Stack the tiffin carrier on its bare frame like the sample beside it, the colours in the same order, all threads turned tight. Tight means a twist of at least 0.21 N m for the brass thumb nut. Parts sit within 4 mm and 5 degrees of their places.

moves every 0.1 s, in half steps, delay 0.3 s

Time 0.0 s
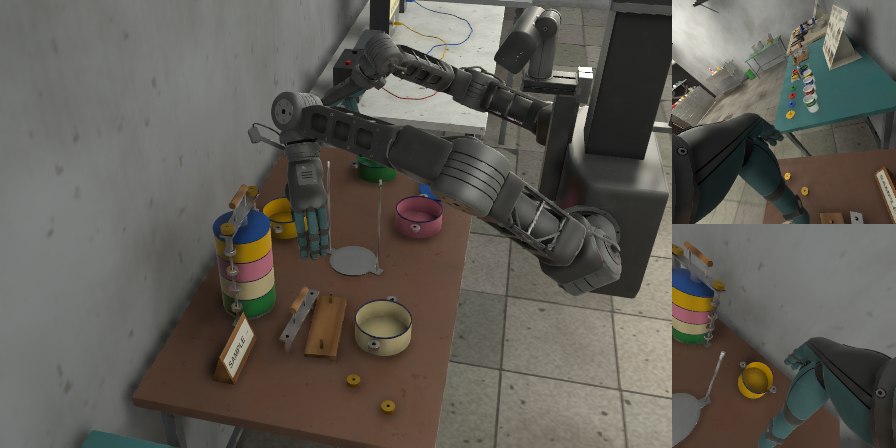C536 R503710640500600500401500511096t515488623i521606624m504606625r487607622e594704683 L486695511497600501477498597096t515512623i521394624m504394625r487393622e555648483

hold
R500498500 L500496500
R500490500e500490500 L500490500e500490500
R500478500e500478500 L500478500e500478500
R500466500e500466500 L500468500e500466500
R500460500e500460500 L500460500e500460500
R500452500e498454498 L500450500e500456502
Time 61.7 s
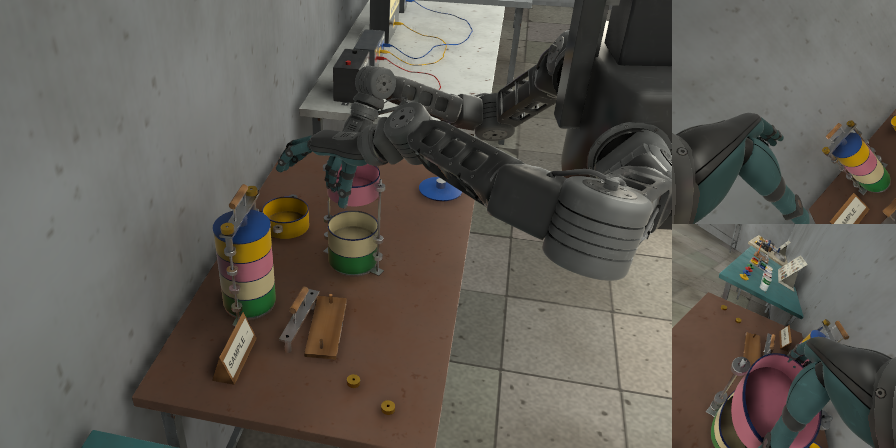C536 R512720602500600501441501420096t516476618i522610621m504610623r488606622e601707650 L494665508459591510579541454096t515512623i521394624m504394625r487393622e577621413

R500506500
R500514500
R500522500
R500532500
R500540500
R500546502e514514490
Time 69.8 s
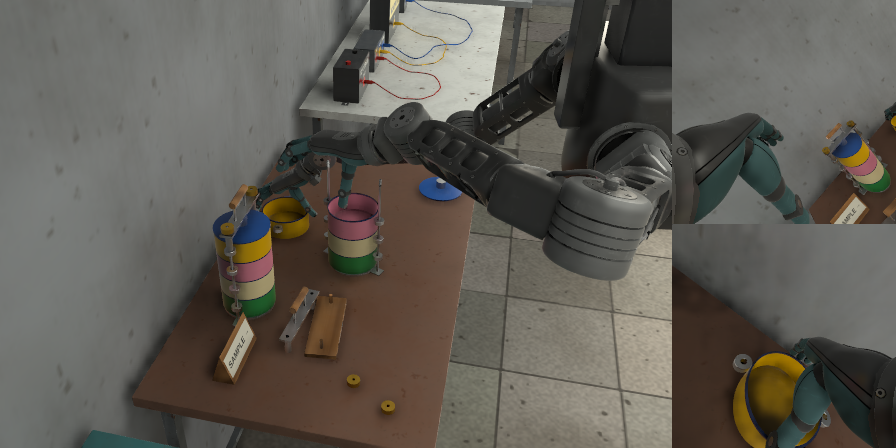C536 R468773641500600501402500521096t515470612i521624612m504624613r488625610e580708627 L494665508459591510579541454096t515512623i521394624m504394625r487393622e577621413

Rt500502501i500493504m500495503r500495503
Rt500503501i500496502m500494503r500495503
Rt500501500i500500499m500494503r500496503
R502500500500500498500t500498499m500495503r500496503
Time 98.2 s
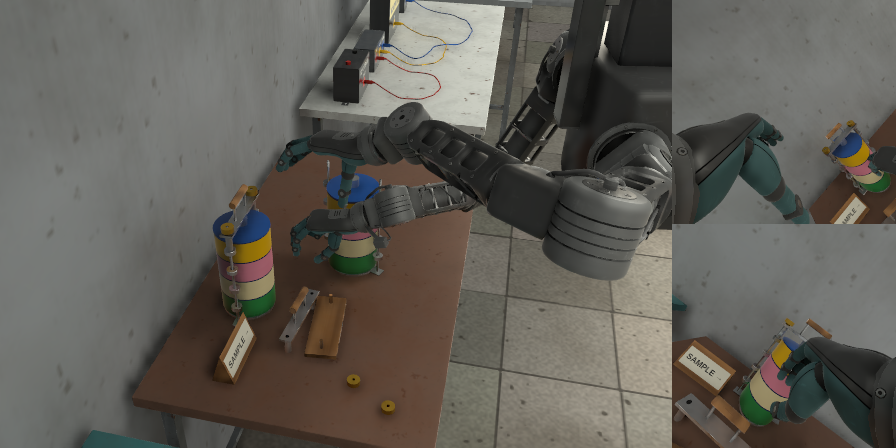C536 R485740547457589512413455521033t515523624i523571625m506570625r490541566e593722599 L494665508459591510579541454096t515512623i521394624m504394625r487393622e577621413

R496530497e483490503
R500516498
hold
hold
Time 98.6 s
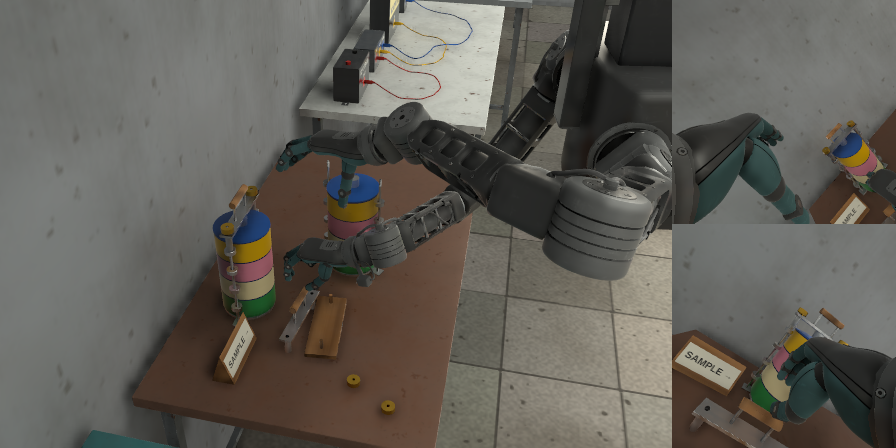C536 R482750542457589516416454529033t515523624i523571625m506570625r490541566e586718594 L494665508459591510579541454096t515512623i521394624m504394625r487393622e577621413

hold
R500506500
R500512500e490494508
R500524500e483490513
R498532502
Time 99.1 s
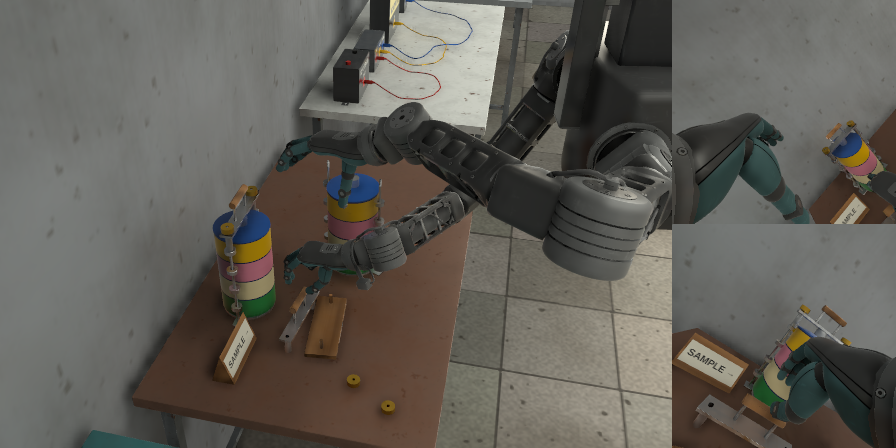C536 R482750542457589516416454529033t515523624i523571625m506570625r490541566e586718595 L494665508459591510579541454096t515512623i521394624m504394625r487393622e577621413

R498540502
R500538498
R500528500
R500516500
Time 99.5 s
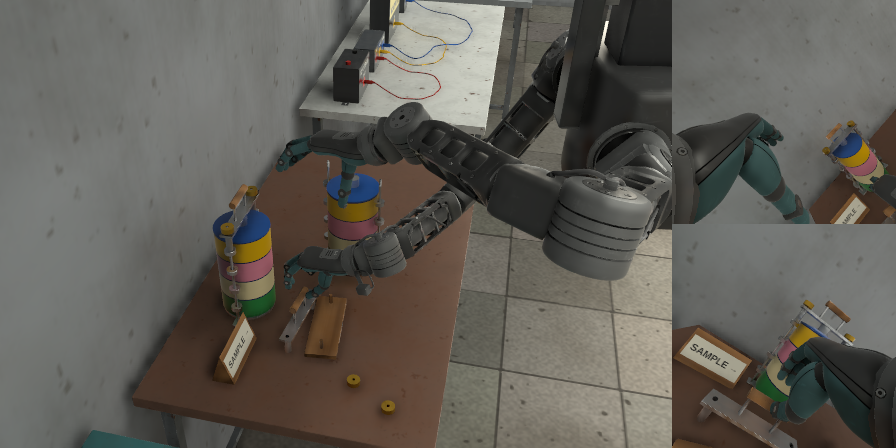C536 R482755542457589516416454529033t515523624i523571625m506570625r490541566e584716596 L494665508459591510579541454096t515512623i521394624m504394625r487393622e577621413

R500508500
hold
hold
hold
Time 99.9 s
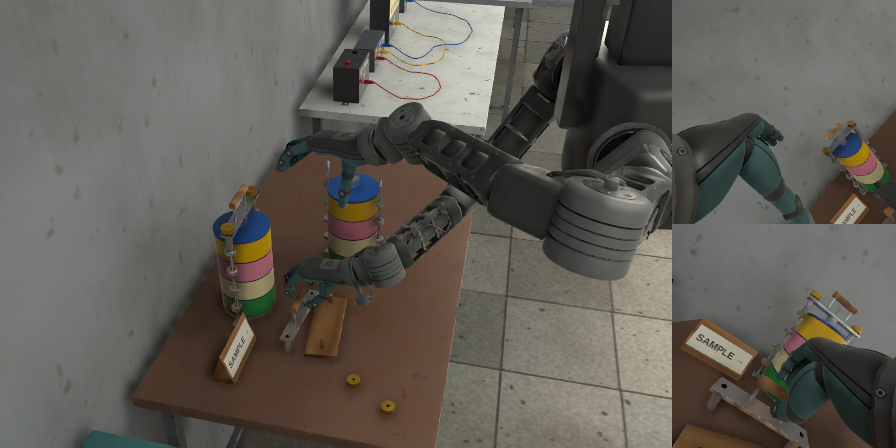C536 R482761542457589516416454529033t515523624i523571625m506570625r490541566e585717595 L494665508459591510579541454096t515512623i521394624m504394625r487393622e577621413

Rt500505500i500495500m500495500
hold
Ri500495500m500495500
Rt500504500i500495500m500494500
Rt500504500i500495500m500495500
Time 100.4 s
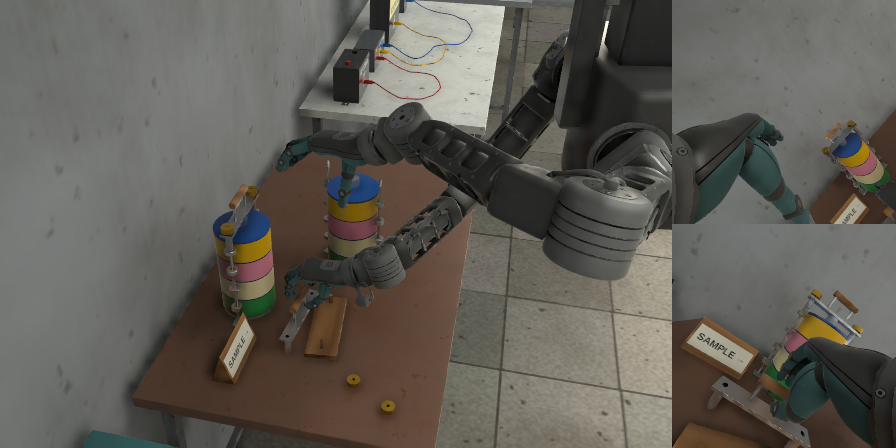C536 R482761542457589516416454529026t515526624i523567625m506567626r490541566e585717595 L494665508459591510579541454096t515512623i521394624m504394625r487393622e577621413

Rt500504500i500495500m500494500
Rt500504500i500495500m500494500
Rt500504500i500495500m500497500
Rt500503499i500498499m500497498
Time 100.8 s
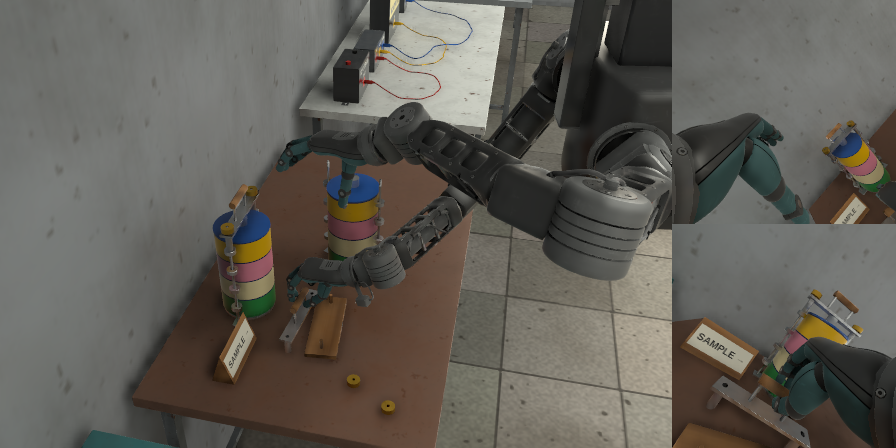C536 R482761542457589516416454529015t515531624i523561625m506561626r490541566e585717595 L494665508459591510579541454096t515512623i521394624m504394625r487393622e577621413

Rt501512496i499495497m500494496r500500498
Rt502520493i498491496m500490495r500500497
Rt502523491i498490496m499489495
Rt502522492r500500497
